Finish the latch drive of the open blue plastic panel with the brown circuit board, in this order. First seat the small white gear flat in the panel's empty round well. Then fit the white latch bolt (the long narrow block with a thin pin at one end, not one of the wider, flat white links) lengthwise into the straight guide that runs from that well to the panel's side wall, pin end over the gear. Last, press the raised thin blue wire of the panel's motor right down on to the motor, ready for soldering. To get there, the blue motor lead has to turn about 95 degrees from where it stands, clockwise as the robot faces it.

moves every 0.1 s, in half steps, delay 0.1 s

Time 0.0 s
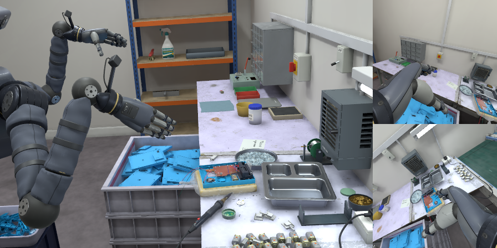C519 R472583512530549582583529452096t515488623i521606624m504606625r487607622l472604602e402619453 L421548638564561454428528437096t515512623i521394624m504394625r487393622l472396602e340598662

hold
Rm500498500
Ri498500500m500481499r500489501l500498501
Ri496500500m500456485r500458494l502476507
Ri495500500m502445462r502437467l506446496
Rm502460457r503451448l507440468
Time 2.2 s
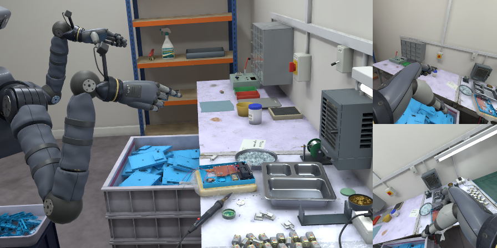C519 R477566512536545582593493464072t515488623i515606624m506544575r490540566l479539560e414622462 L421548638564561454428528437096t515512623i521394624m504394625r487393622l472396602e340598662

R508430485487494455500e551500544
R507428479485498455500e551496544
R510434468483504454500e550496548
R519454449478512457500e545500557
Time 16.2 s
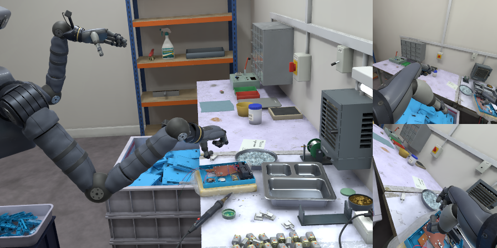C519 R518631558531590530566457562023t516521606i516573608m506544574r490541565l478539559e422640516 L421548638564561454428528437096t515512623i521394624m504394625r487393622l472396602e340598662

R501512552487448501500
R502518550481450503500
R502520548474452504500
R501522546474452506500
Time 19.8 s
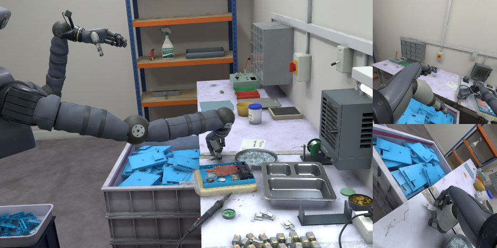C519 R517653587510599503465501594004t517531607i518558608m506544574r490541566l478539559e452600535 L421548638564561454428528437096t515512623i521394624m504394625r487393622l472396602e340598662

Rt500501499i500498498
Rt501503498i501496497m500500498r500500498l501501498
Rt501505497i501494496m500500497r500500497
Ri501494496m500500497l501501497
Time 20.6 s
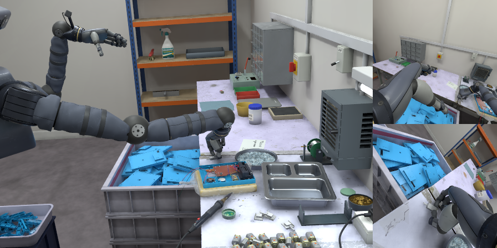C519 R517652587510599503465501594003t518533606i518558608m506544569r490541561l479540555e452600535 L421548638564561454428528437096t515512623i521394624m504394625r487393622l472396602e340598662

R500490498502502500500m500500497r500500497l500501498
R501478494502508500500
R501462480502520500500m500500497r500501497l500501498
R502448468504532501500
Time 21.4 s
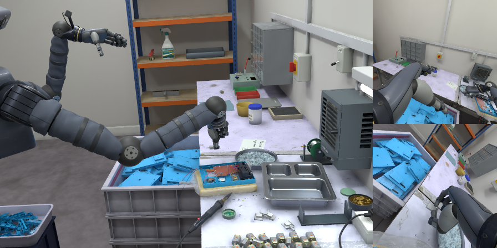C519 R518636576511599505503495600003t518533607i518558608m506545563r490542557l478542551e448613523 L421548638564561454428528437096t515512623i521394624m504394625r487393622l472396602e340598662

R501480438504560499500e466548463
R501492438505560497500
R502500436505560497500
R502500436505560497500
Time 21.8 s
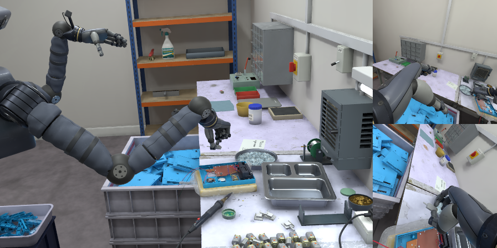C519 R518632563515599503546490588003t518533607i518558608m506545563r490542556l478542551e441624514 L421548638564561454428528437096t515512623i521394624m504394625r487393622l472396602e340598662

R502500435505560497500
R503500433505560497500
R502502426502560499500
R504502420500560500500e476520496
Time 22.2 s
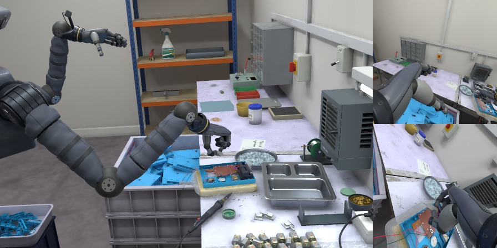C519 R519632548517598501579486559003t518533607i518558608m506545563r490542556l478542551e433631508 L421548638564561454428528437096t515512623i521394624m504394625r487393622l472396602e340598662

R503500414500562502500
R503502414500560502500
R504508427498548501500
R503518447498536501500t498503497r500501499
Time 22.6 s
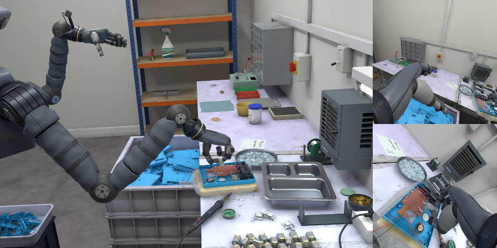C519 R520632530516599494597486519003t518533607i518558608m506545563r490542556l478542551e428635507 L421548638564561454428528437096t515512623i521394624m504394625r487393622l472396602e340598662

R501528471500520500500
R501534490
R500524500
R500508502498500501500
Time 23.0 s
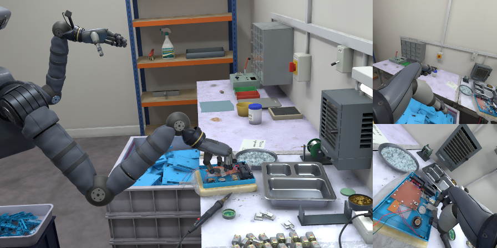C519 R520638524515599492599486507003t517533607i518558608m506545563r490543556l478542551e425637506 L421548638564561454428528437096t515512623i521394624m504394625r487393622l472396602e340598662

hold
hold
R500504500504500499500
R500508498510500501500
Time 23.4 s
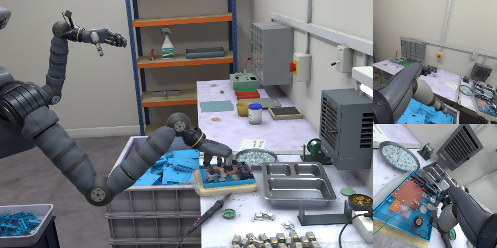C519 R520639524514599491599486507003t517533607i518558608m506545563r490543556l478542551e425637506 L421548638564561454428528437096t515512623i521394624m504394625r487393622l472396602e340598662

R499512498512500501500
R500512498513500499500
R500512500508500500500
R500512500504500501500
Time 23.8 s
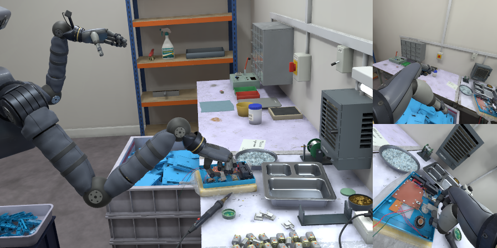C519 R520641524514599500599486506003t517533607i518558608m506545563r490543556l478542551e423638507 L421548638564561454428528437096t515512623i521394624m504394625r487393622l472396602e340598662

R500512500
R500514500
hold
hold
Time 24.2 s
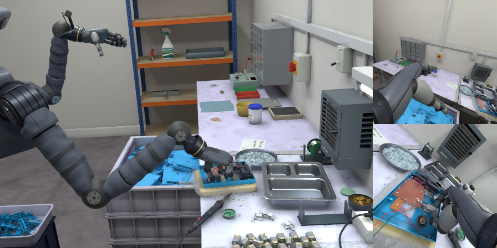C519 R520644524514599501599486506003t517533606i518558608m506545563r490543556l478542551e422639507 L421548638564561454428528437096t515512623i521394624m504394625r487393622l472396602e340598662

R500502500
hold
hold
hold
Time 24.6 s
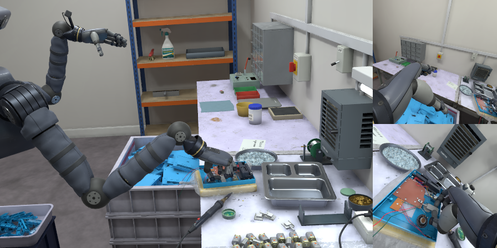C519 R520644524514599501599486506003t517533606i518558608m506545563r490543556l478542551e422639507 L421548638564561454428528437096t515512623i521394624m504394625r487393622l472396602e340598662

Rt500502499i501495497
Rt500501499i500498499
Rt500499500i500501500
Rt500497501i500502500
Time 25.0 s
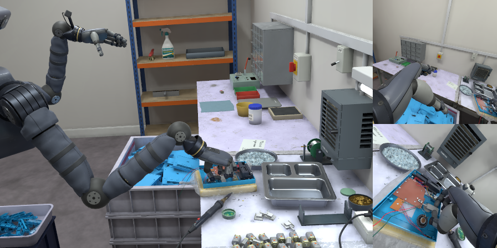C519 R520644524514599501599486506003t517533606i518559608m506545563r490543556l478542551e422639507 L421548638564561454428528437096t515512623i521394624m504394625r487393622l472396602e340598662

Rt500497501i500502500
Rt500498500
Rt500498500
hold
hold
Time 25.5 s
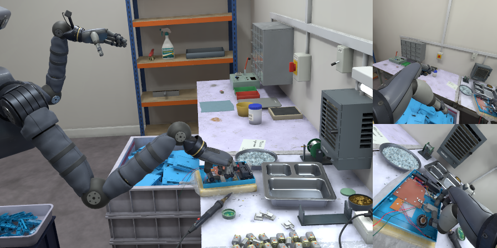C519 R520644524514599501599486506006t517531606i518561608m506545563r490543556l478542551e422639507 L421548638564561454428528437096t515512623i521394624m504394625r487393622l472396602e340598662

R500484500t500490502i499510499m500499504r500499502l500499501
R499470498501500496500t497479504i497518499m500498507r500498506l501498505
R499460498503494488500t497481510i497524512m500498507r500500505l500499504
R498462501503488480500t498483515i498519517m500500506r500499503l500499503
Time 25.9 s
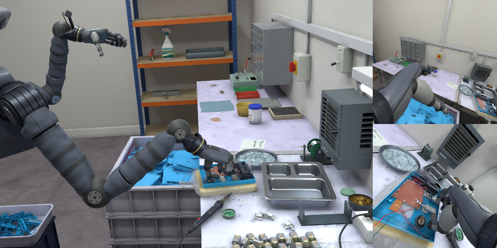C519 R520641524515599501599485506021t516521608i517570608m506544566r490541558l478541553e423639507 L421548638564561454428528437096t515512623i521394624m504394625r487393622l472396602e340598662

R502464509503484474500t502490513i500511513m500501505r500500502l501498503
R508470518505484472500i501505505r500500502
R517472529505486472500t501499502r500500502l501499502
R524476537505488472500t499499501i500501501r500500502l500500501
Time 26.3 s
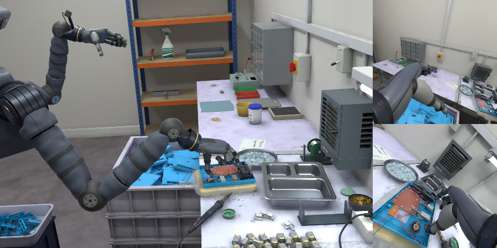C519 R521633526531595506594468515049t516503624i515590625m506544573r490541562l479538557e420640504 L421548638564561454428528437096t515512623i521394624m504394625r487393622l472396602e340598662

R525478539507488471500r500500502l500500501
R524484535507488473500r500500502l500501501
R523498522506488477500
R523512506504490483500r500499501l500501501
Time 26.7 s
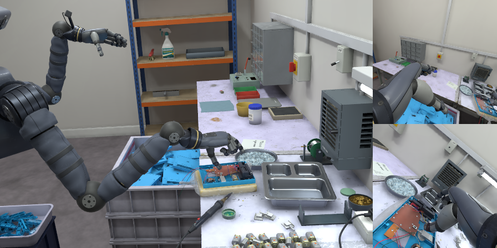C519 R527628535549586513583449522050t515502625i515592626m506544574r490541565l479538559e418641506 L421548638564561454428528437096t515512623i521394624m504394625r487393622l472396602e340598662

R519510490
R515502481503498497500
R514496479
R512498476500500500500
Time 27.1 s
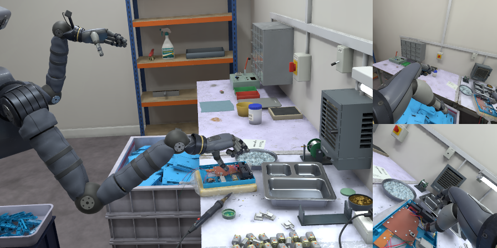C519 R532630534555582518578442524050t515502625i515592626m506544574r490540566l478539559e418641503 L421548638564561454428528437096t515512623i521394624m504394625r487393622l472396602e340598662

R512504476
R512510478
R508512484
R505514489
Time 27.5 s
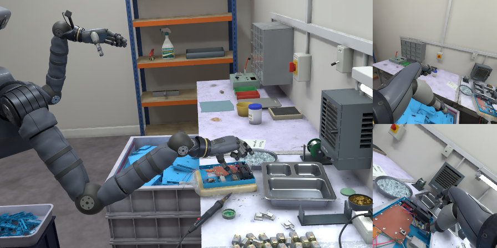C519 R534630529555582518578442524051t515502625i515592626m506544574r490540566l478539559e419640499 L421548638564561454428528437096t515512623i521394624m504394625r487393622l472396602e340598662

hold
R502508499
Rt498498500
Rt497498500
